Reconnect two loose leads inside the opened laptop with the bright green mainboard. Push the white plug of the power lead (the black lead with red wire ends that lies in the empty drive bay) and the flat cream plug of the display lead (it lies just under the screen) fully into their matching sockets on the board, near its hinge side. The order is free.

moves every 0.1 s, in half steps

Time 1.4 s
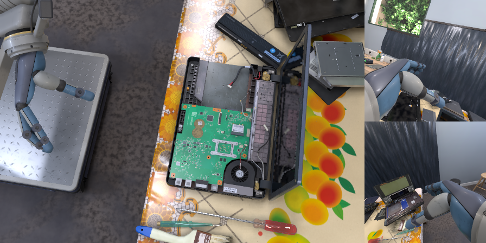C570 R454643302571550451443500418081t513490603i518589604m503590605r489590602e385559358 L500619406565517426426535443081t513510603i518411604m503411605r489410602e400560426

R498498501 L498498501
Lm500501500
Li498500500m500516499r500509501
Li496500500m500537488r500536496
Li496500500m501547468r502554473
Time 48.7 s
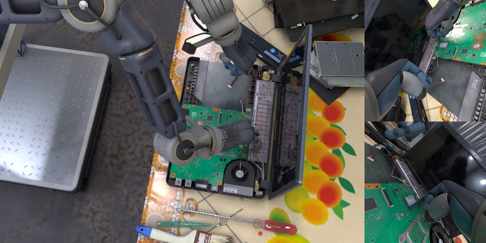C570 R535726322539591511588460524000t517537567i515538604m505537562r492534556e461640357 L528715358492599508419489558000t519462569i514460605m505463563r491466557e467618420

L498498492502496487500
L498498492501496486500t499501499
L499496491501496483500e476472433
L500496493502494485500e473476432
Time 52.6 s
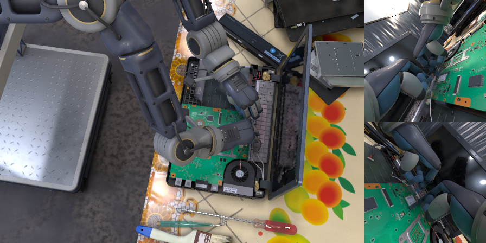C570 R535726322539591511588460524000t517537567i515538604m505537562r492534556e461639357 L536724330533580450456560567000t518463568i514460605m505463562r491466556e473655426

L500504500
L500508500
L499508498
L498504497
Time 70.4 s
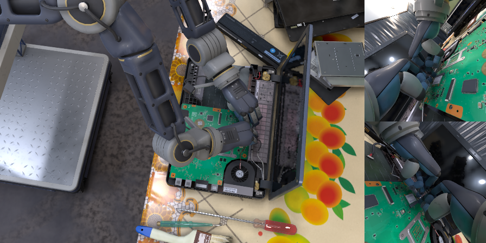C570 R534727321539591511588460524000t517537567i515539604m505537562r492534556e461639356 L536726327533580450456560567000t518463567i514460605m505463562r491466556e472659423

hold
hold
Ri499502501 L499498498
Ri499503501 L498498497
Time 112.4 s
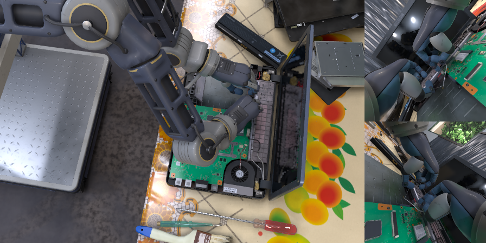C570 R537725338537587532567451557000t517537567i514540605m505536562r492534556e461646352 L537724348547587485417550526005t515473590i515448592m506463562r491466556e460626385

L505494516501502497500
R493498504 L509492527500504496500
R488500507 L511492531500506496500
R486502508 L510492529498504497500
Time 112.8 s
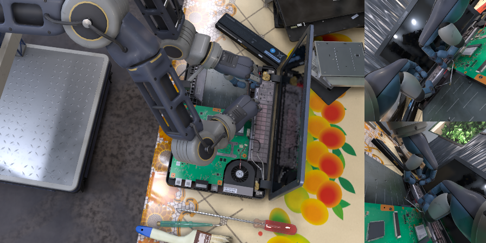C570 R536725339537587532567451557000t517537567i514540605m505536562r492534556e461645353 L539723353549586484419552528005t515473590i515448592m506463562r491466556e462625389

R486504508 L507494519498504497500
R490506506 L503496512
R495508503
R499506498
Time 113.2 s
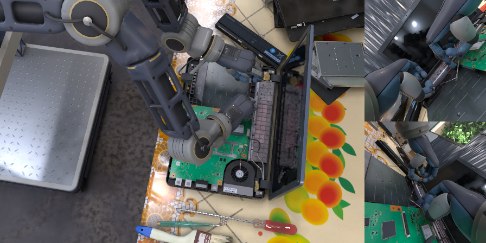C570 R534726340537587532566451557000t517537567i514540605m505536562r492534556e461645353 L540722356550585482420553529005t515473590i515448592m506463562r491466556e463625392

hold
R502498499
R503498498
hold
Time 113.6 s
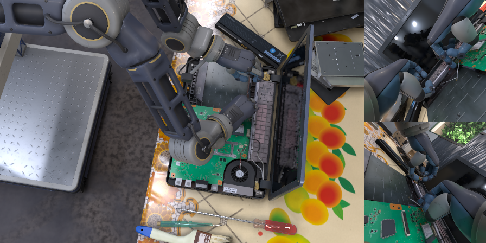C570 R535727339537587532566451557000t517537567i514540604m505536562r492534556e461646353 L540722356550585482420553529005t515473590i515448592m506463562r491466556e463625392

R502498499
R502498499
R502500499
hold
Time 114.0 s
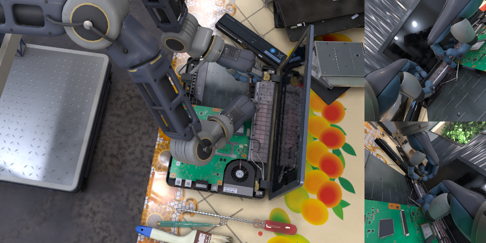C570 R535727339537587532566451557000t517537567i515539604m505536562r492534556e461646353 L540722356550585482420553529005t515473590i515448592m506463562r491466556e463625392

R501498497
hold
hold
hold
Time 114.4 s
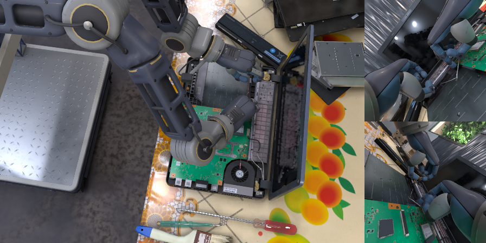C570 R536727339537587532567451557000t517537567i515539604m505536562r492534556e461646352 L540722356550585482420553529005t515473590i515448592m506463562r491466556e463625392

hold
hold
hold
R496496500
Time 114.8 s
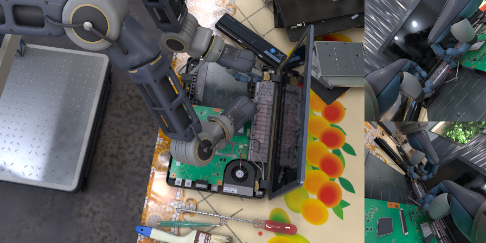C570 R536727339537587532567451557000t517537567i514540604m505536562r492534556e461646352 L540722356550585482420553529005t515473590i515448592m506463562r491466556e463625392

R495494499
R494492494501498497500
R494488490504494495500
R494484483509486492500
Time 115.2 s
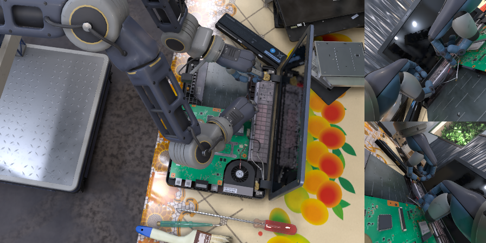C570 R535726338538586534565450557000t517537567i514540604m505536562r492534556e461646351 L540722356550585482420553529005t515473590i515448592m506463562r491466556e463625392

R494482475512478488500
R496482470515474486500
R497482472515476486500
R496484477513480490500
